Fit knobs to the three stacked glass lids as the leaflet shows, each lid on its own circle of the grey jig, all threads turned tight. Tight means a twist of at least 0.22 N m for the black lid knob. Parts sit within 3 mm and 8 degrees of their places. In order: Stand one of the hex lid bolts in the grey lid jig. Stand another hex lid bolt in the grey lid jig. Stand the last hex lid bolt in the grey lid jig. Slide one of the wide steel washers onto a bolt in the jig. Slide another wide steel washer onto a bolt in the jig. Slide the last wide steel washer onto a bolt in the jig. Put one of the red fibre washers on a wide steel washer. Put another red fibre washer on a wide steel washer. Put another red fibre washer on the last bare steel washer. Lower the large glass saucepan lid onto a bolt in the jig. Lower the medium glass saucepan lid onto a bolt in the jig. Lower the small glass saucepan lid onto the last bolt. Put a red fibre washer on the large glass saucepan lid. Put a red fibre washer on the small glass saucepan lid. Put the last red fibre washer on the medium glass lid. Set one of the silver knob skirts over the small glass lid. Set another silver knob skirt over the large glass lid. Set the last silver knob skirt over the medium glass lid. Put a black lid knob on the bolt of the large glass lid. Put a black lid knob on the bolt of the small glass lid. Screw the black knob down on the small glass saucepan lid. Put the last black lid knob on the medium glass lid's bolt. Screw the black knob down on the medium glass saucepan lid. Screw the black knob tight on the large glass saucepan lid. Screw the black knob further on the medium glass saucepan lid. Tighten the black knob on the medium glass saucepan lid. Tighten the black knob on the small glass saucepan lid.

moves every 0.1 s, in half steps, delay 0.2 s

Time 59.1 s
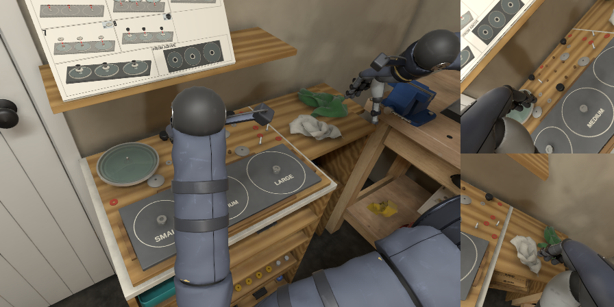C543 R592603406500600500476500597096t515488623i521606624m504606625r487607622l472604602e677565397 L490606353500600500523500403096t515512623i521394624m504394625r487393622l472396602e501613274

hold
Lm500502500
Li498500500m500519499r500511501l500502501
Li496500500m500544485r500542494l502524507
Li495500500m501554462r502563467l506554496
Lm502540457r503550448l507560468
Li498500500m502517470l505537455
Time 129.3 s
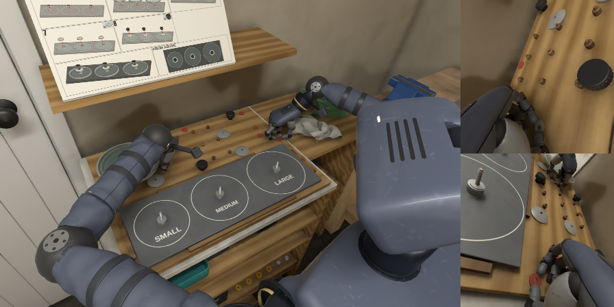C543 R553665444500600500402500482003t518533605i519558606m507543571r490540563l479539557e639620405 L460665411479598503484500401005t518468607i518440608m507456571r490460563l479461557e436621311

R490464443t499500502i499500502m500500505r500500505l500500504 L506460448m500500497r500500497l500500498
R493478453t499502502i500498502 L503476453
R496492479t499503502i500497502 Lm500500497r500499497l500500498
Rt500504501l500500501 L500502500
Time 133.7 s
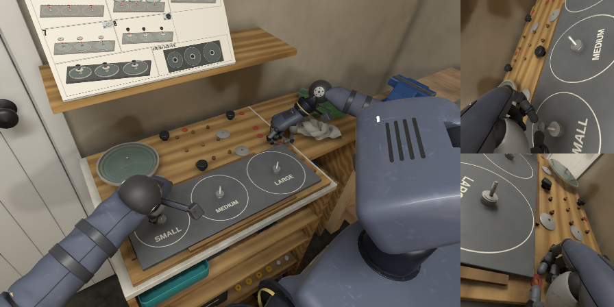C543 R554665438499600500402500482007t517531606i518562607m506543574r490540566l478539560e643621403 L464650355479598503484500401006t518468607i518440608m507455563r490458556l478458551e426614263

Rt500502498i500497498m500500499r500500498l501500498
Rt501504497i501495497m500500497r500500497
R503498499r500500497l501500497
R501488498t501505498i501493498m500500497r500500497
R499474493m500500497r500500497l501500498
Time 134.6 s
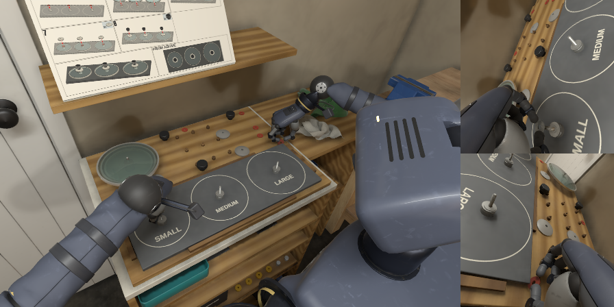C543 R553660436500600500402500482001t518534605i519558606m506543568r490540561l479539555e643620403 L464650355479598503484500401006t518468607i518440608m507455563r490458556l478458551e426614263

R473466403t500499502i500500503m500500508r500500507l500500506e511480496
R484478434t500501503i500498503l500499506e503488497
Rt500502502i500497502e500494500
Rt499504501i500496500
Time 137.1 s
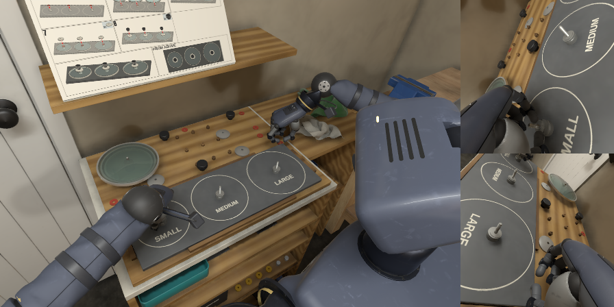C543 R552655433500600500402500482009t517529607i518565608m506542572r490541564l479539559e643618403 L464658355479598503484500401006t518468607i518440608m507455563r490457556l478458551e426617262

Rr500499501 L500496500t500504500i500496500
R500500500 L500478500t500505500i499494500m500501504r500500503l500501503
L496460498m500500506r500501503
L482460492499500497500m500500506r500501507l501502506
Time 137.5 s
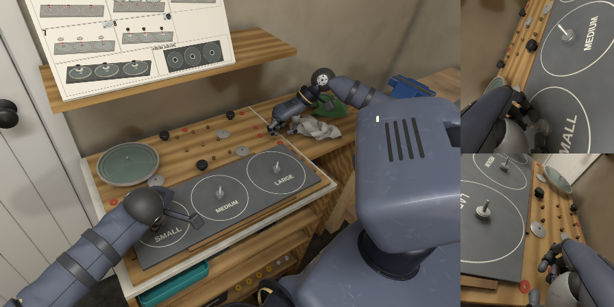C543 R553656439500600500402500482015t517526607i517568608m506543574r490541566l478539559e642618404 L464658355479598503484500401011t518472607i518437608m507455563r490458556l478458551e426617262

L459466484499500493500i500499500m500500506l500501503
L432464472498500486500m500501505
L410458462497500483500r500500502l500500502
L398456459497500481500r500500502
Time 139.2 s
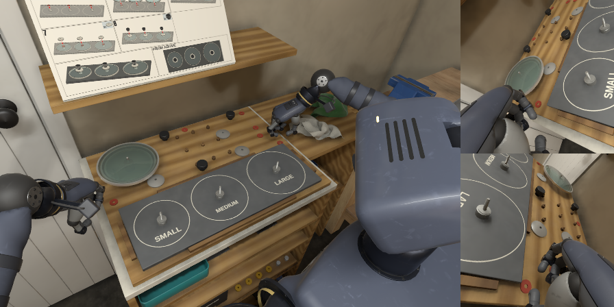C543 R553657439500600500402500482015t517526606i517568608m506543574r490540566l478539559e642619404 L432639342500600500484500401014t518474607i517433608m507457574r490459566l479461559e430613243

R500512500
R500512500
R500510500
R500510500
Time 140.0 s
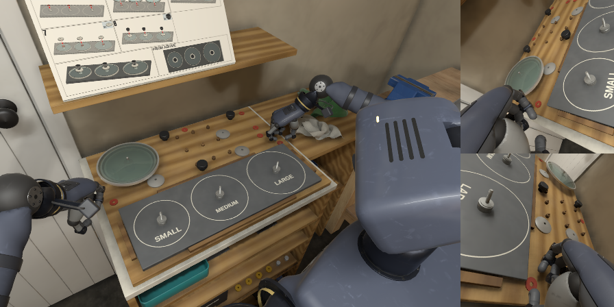C543 R553662439500600500402500482015t517526606i517568608m506543574r490540566l478539559e642620404 L432639342500600500484500401014t518474607i517433608m507457574r490459566l479461559e430613243

R500508500
R500508500
R500508500
R500508500
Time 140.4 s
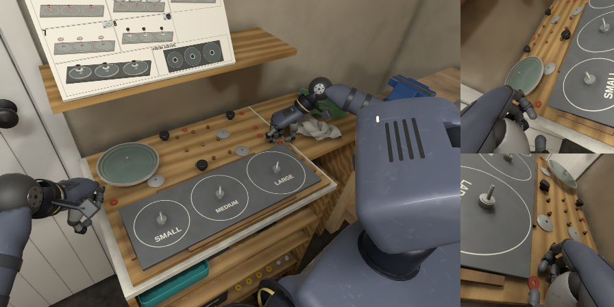C543 R553664439500600500402500482015t517526606i517568608m506543574r490540566l478539559e642621404 L432639342500600500484500401014t518474607i517433608m507457574r490459566l479461559e430613243

R500506500
R500506500
R500508500
R502508501
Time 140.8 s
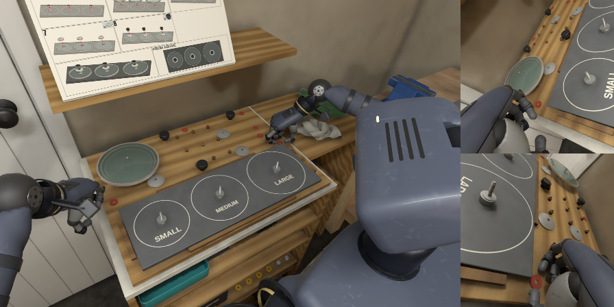C543 R553665439500600500402500482015t517526606i517568608m506543574r490540566l478539559e642621403 L432639342500600500484500401014t518474607i517433608m507457574r490459566l479461559e430613243

R500500500
hold
Ri499501501
hold
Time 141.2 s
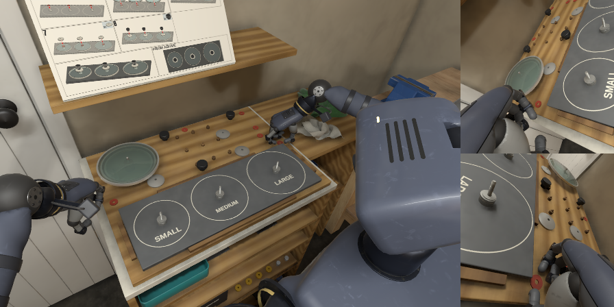C543 R553665439500600500402500482015t517526606i518567607m506543574r490540566l478539559e642621403 L432639342500600500484500401014t518474607i517433608m507457574r490459566l479461559e430613243

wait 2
R502504501t500502500i500499501
R502506501t500505500i500495500
hold
Ri500495500
R502506501t500502500i500496501
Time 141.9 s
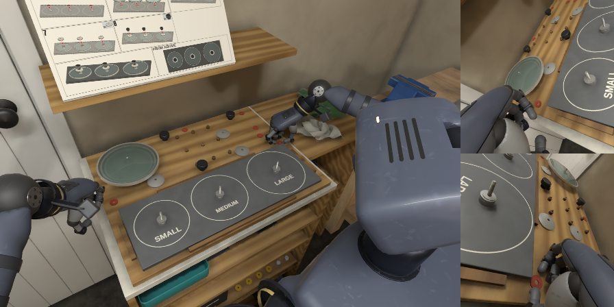C543 R553665439500600500402500482009t517529606i518564607m506543574r490540566l478539559e642621403 L432639342500600500484500401014t518474607i517433608m507457574r490459566l479461559e430613243

Ri500496501
Rt500498500i500499500
R502506501t500501499i500498499m500500499r500500499l501500499
R502498501t501504498i501496498m500500497r500500497l501500497
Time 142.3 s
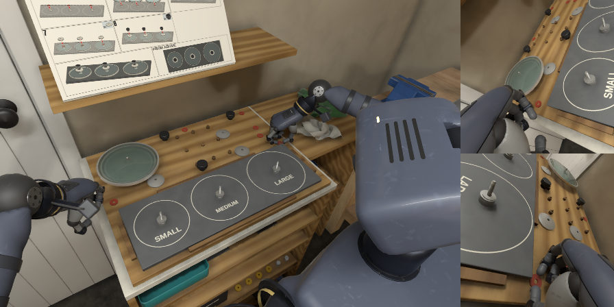C543 R553665439500600500402500482007t517530607i518561608m506543574r490540566l478539559e642621403 L432639342500600500484500401014t518474607i517433608m507457574r490459566l479461559e430613243

R503488499t501505498
R500474496t500506498i501493498m500500497r500500497l501500497
R497464488t500506497i501493497m500500497r500500497l501501498
R490464463m500500497l501501498
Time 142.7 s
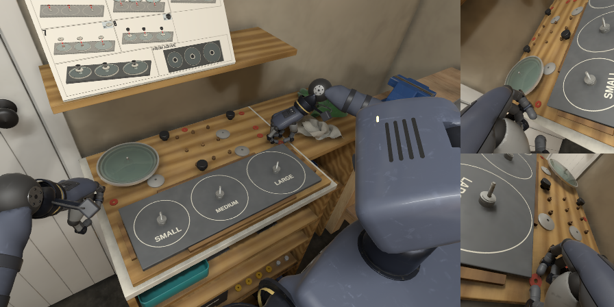C543 R553663439500600500402500482007t518531607i518562608m507543571r490540563l479539556e642621403 L432639342500600500484500401014t518474607i517433608m507457574r490459566l479461559e430613243

R485468436m500500497r500500497l500500498
R478466411
R475466395i501492496m500500497r500501497l500500498
R476468393
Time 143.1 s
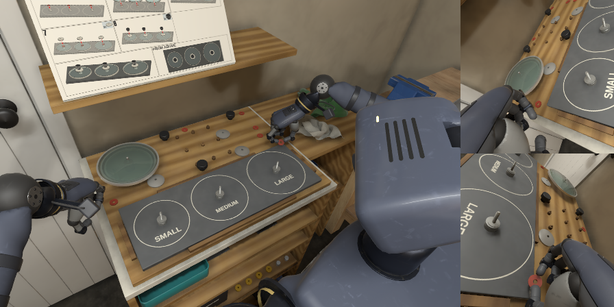C543 R550656426500600500402500482007t518531607i518562608m507544567r490540560l479540554e645619402 L432639342500600500484500401014t518474607i517433608m507457574r490459566l479461559e430613243

R476470402m500500497r500501498l500501498e502482501
R481482424
R487496446
R493502473m500501499r500501499l500501499
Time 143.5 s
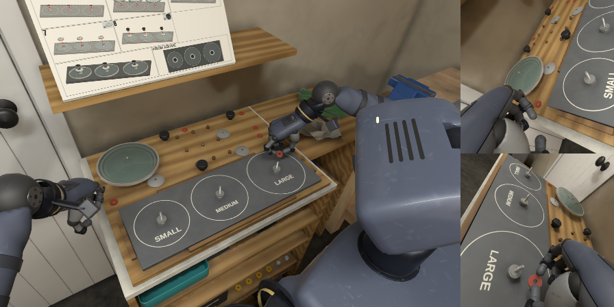C543 R545650406500600501402500482007t518531607i518562608m507544564r490541557l478541552e646616402 L432639342500600500484500401014t518474607i517433608m507457574r490459566l479461559e430613243

R498502490
hold
Rr499501499
R500500500498500499500 L499500502500502500500i500499500
R499500502487500499500 L500506511500514500500
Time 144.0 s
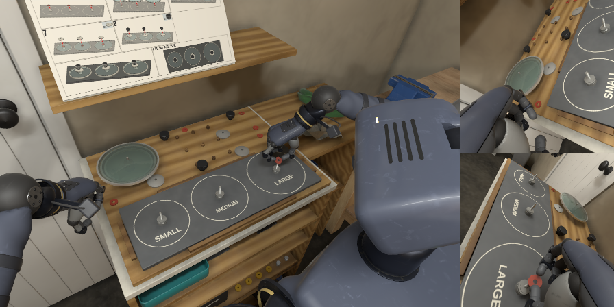C543 R544650402500600500402500482007t518531607i518562608m507545563r490542556l478542551e645616402 L432639342500600500484500401014t518474607i517433608m507457574r490459566l479461559e430613243

R498500504477500497500 L499512522500530500500
R499500506469500495500 L497522536500550500500
R498500505466500493500 L494528548500566500500
R498502504466500493500 L494532557500578500500
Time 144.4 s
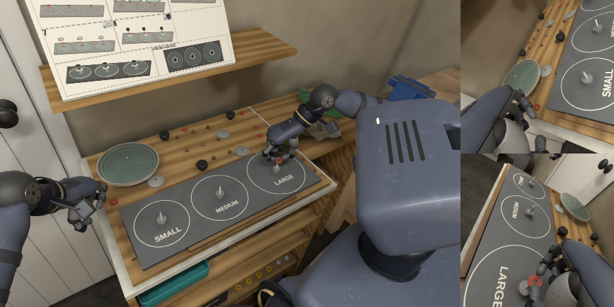C543 R544650402502599489402500482007t518531607i518562608m507545563r490543556l478542551e643617403 L432640345500600500468500405015t518474607i517432608m507457574r490459566l479461559e428614250

R498502504466500493500 L495534559500586500500e485512622
R500502504465500495500 L496536562500588500500
R500504504465500495500 L495534561501588503500
R498504504469500495500 L495534559499584502500
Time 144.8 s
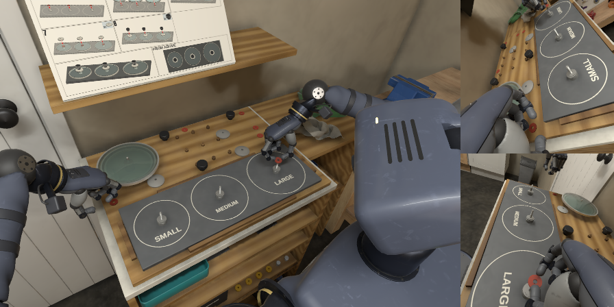C543 R544650402506593464402499482007t518531607i518562608m507545563r490543556l478542551e639619405 L431647357501600500421501439015t518474607i517432608m507457574r490459566l479461559e425618274

R499502502474500495500 L496528553499576502500
R500500500484500497500 L497522542501560503500
L496516529501542503500
L499508513499522502500
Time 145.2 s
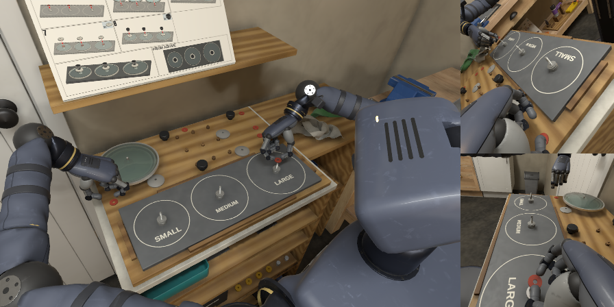C543 R544650402509583445402498482007t518531607i518562608m507545563r490543556l478542551e636622407 L430654369501600500400501493015t518474607i517432608m507457574r490459566l479461559e431619301

hold
L498498499
hold
R502500501t499506498i502492496 L500500500500500500500
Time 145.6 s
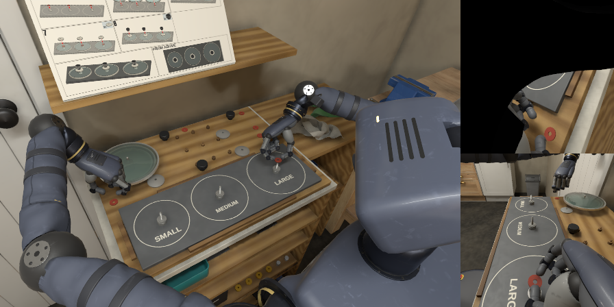C543 R544650402509582444402498482007t518531607i518562608m507545563r490543556l478542551e636622407 L430656372500600500400500507015t518474607i517432608m507457574r490459566l479461559e433618307

R504504502
R504508502 L500500500
R500510500
R498510499
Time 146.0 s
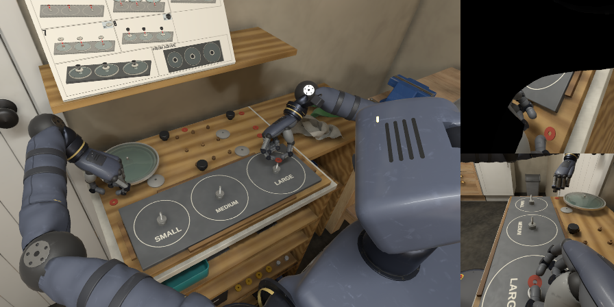C543 R544651402509582444402498482007t517530607i519561608m507545563r490543556l478542551e636622406 L430656372500600500400500507015t518474607i517432608m507457574r490459566l479461559e433618307

R498510499
R498510499
hold
hold
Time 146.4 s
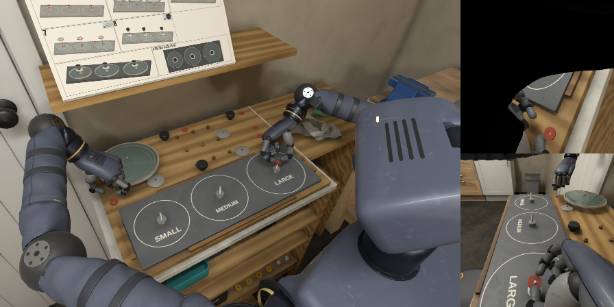C543 R544653402509582444402498482007t517530608i519561608m507545563r490543556l478542551e636623406 L430656372500600500400500507015t518474607i517432608m507457574r490459566l479461559e433618307

hold
R501510498 L500520500
R503520499 L500540500
R502526501 L500544500e500514496
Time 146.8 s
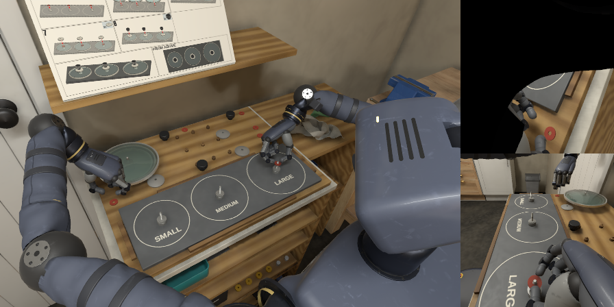C543 R544654402509582444402498482007t517530608i519561608m507545563r490543556l478542551e636623406 L430656372500600500400500507015t518474607i517432608m507457574r490459566l479461559e433619307

R499522502t500505497i500495497 L499536502t500495500i501504500
R500514500t500502499i500498499 L500526500i501505500
Rt500499500i500501500 L500518500i500505500
R501502498t500497500i501502500 L500510500i500505500
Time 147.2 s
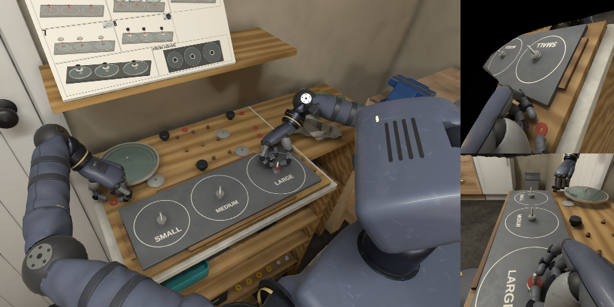C543 R544658402509582444402498482007t517530608i519561608m507545563r490543556l478542551e636625406 L430664372500600500400500507014t518473607i517433608m507457574r490459566l479461559e433621306

R500496500t500495502i500504500 L500506500500502500500i500505500
R500478500t499495500i499507500m500499502r500499502l500499501 Lt500498500i501505501
R501460503502500501500t500498499i499505500m500499506r500499504l500499504 L498508499500500500500t500500499i500501499
R511460509508506501500i499503500r501497504l501498506 Lt500497498i501503498m500500498r500500498l500500498
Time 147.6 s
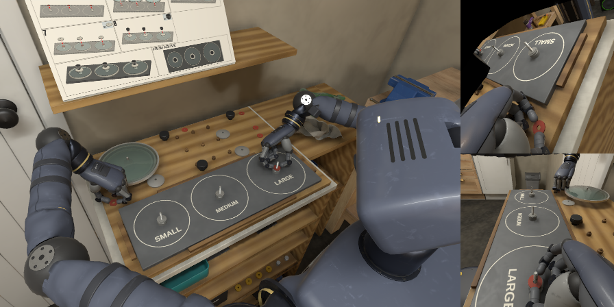C543 R544658402509582444402498482013t517527608i519564608m507544563r490543556l478542551e636624406 L430665372500600500400500508007t518470607i518439608m507457574r490459566l479461559e433622306

R525470522515514500500m500500506r500499505l500500504 L496506498t500495497i501504497m500500497r500500497
R547472536524522500500m500500505l500500503e561466472 L498498499m500500497l501500497
R566466549534530502500m500500504r500499503l500500502 L503488497500498500500t500495498i501507498m500500497r500500497
R579462555541536501500m500500503r500500502 L512476492500492500500m500500497r500500497l501500498
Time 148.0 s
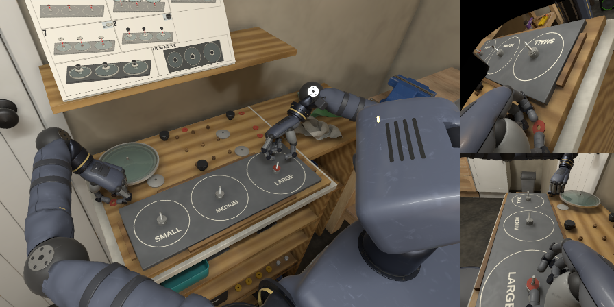C543 R548651405505587450401499489015t517525607i517568608m507543570r490540561l478540556e644619403 L430666372500600500400500508007t518469606i518438607m507457571r490459563l479460558e433622306

R583462559545538498500r500500502l501500501 L525466487500486500500m500500497l500500498
R580464557543536493500r500500502l501500501 L547464477500472500500m500500497r500500497l500500498
R570468553539534491500r500500502 L569466467500460500500e472498406
R556476542530528491500l500499501 L585466457500450500500m500500497r499499497l500499498
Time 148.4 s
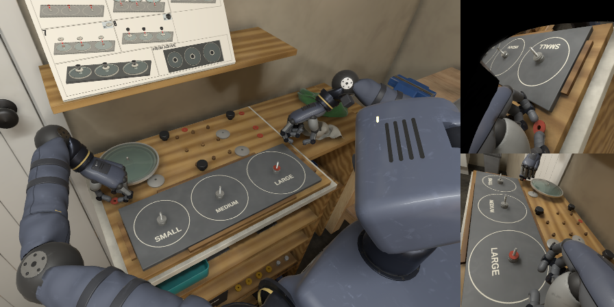C543 R565643418496598479401499515015t517525607i517568608m507543574r490540564l478540558e661614390 L434660370500600500400500500007t518469607i518438608m507457568r491460560l479460555e430622298

R539484530523520493500 L595464453500446500500
R521492516 L594466456501448498500
L585470461502452496500m500499498r500499499l500499498
L567484468502462496500
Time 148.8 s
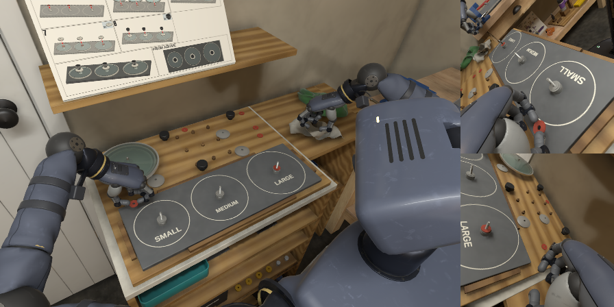C543 R576639427500600500406500533015t517525607i517568608m507543574r490540566l478539559e666612385 L452653361498600500407498464007t518469607i518438608m507456564r490459557l479459553e426620278

L547496477501474498500
L525500489499486497500r500499499
hold
L500500500
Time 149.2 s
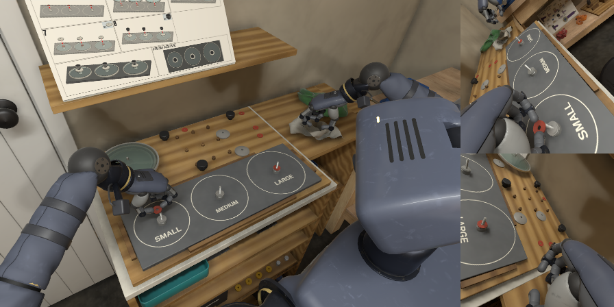C543 R576638427500600500406500533015t517525607i517568608m507543574r490540566l478539559e666612385 L465650355499600500418500443007t518469607i518438608m507456563r490458557l478459551e425619269

hold
hold
L498504499
L496508498
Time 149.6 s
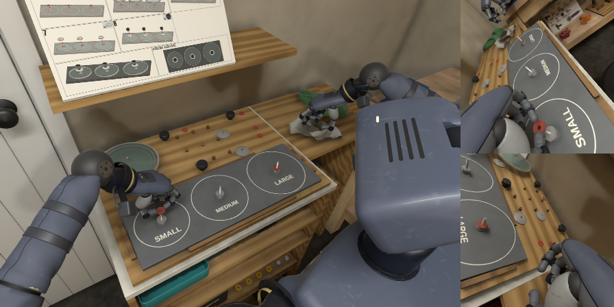C543 R576639427500600500406500533015t517525607i517568608m507543574r490540566l478539559e666612385 L465650355500600500419500442007t518469607i518438608m507456563r490457556l478459551e425619269

L496510500
L498510504
L500510504
L501510503
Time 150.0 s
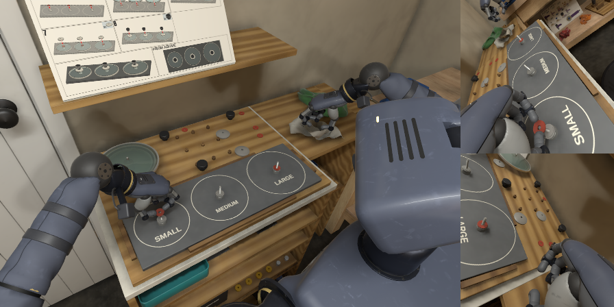C543 R576639427500600500406500533015t517525607i517568608m507543574r490540566l478539559e666612385 L465652355500600500419500442007t518469607i518438608m507456563r490457556l478459551e425620269

hold
L501502498
hold
hold
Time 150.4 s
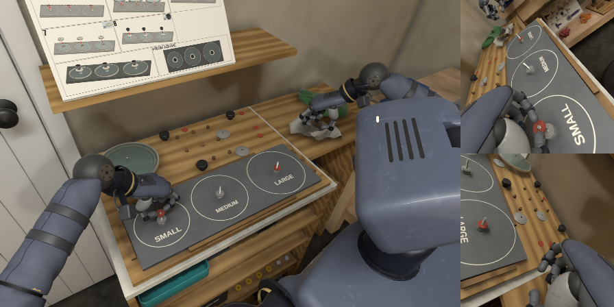C543 R576639427500600500406500533015t517525607i517568608m507543574r490540566l478539559e666612385 L465653356500600500419500442007t518469607i518438608m507456563r490457556l478459551e425621269

R483508508 L500510500
R463516519 L500520500
R438528531 L498526499e501502494
R420536543 L498524499t500496498i501506497e500498491
R406540550 L500514500t500499499i500502499e500500496
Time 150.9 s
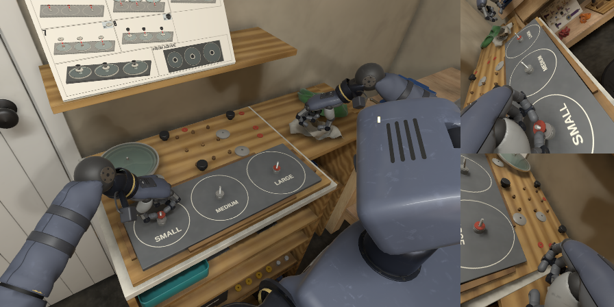C543 R571641430500600500406500533015t517525607i517568608m507543574r490540566l478539559e660613391 L465656355500600500419500442007t518469607i518438608m507456563r490457556l478459551e426621268

R400542552 Lt500501500i500499500
R401542550e410512554 Lt500503500i500498500
R410540545e420510541 L500496500t500504501i500496500
R429530536 L500476500t499504500i499494500m500501504r500500503l500500502
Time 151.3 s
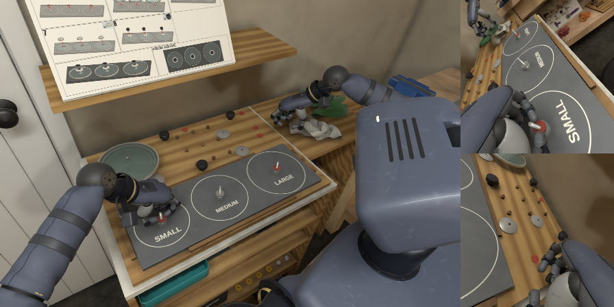C543 R553648440500600499405500533015t517525607i517568608m507543574r490540566l478539559e647616401 L465658355500600500419500442007t518469607i518438608m507456563r490457556l478459551e426621268

R451522526 L498460499502498501500m500502507r500501504l500501503
R476510514 L487462494500490500500m500502507r500503504l501502506
R493502506 L473470486500480500500m500500506r500502505l500501503
L454470480500468500500m500499504r500501505
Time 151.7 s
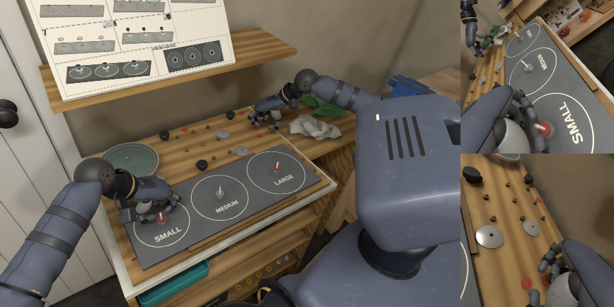C543 R537656448500600499406501533015t517525607i517568608m507543574r490540566l478539559e631618409 L464653355500600501419500441014t517474607i517432608m507457568r490458559l478459553e425619267

L437466474500456500500m500499503l500500502
L421466467500446500500r500500502
L413466464500440500500r500500502
L415468464500442500500l500500502
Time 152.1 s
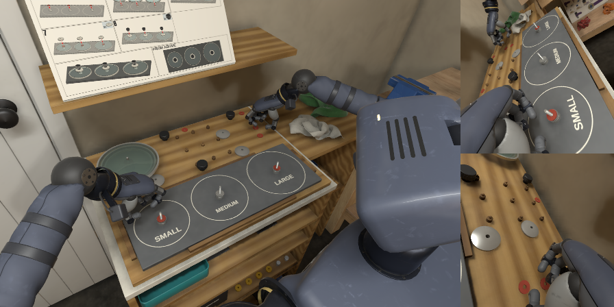C543 R537656448500600500406500533015t517525607i517568608m507543574r490540566l478539559e631618409 L453646351500600500438500421015t517474607i517432608m507457573r490460565l478460557e427616255

L424472468499448502500
R500500500 L441478476499460502500
L459486484500472500500l501501501
L480492491500484500500
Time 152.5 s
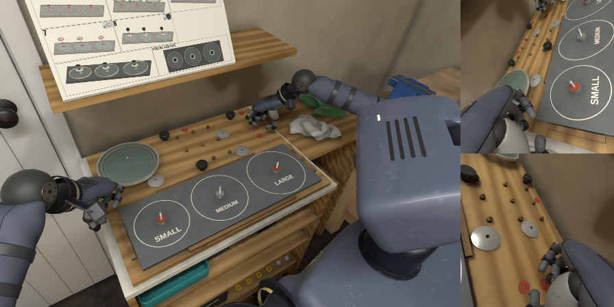C543 R537656448500600500406500533015t517525607i517568608m507543574r490540566l478539559e631618409 L436640344500600500474500403015t517474607i517432608m507457574r490460566l478460559e430613244

hold
L500500500
hold
R500502500
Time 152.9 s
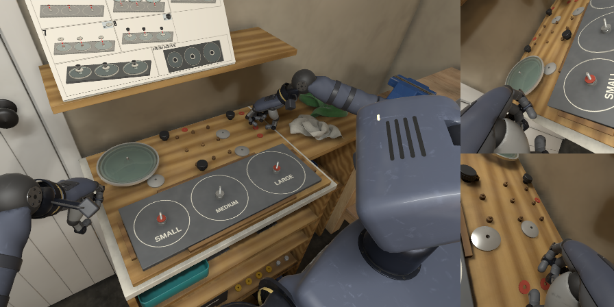C543 R537656448500600500406500533015t517525607i517568608m507543574r490540566l478539559e631618409 L432639342500600500484500401015t517474607i517432608m507457574r490460566l479461560e430613243

R500520500
R500538500
R503544499
R502536501t501504500i500496500
R500526500t500505500i500495500
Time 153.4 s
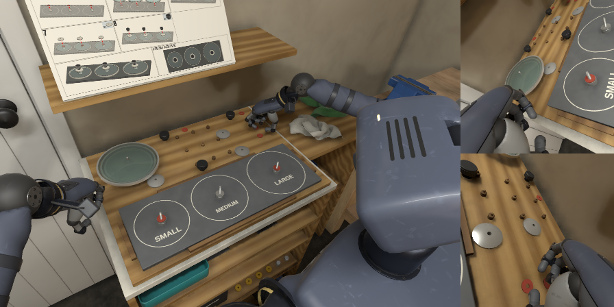C543 R537661448500600500406500533015t517525607i517568608m507543574r490540566l478539559e632621408 L432639342500600500484500401015t517474607i517432608m507457574r490460566l479461560e430613243

R498518499i500495500
Ri501495500
R501506498500502500500i501495500
Rt500498500i500499500
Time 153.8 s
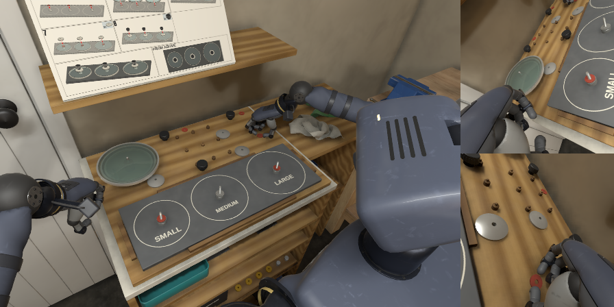C543 R537665448500600500406500533008t517530607i518563608m507543574r490540566l478539559e632622408 L432639342500600500484500401015t517474607i517432608m507457574r490460566l479461560e430613243

Rt501500499i500498499m500500499r500500499
Rt501503498i500497498m500500497r500500497l501501498
Rt502505498i501495498
R503498499t501505498m500500497r500500497l501501497
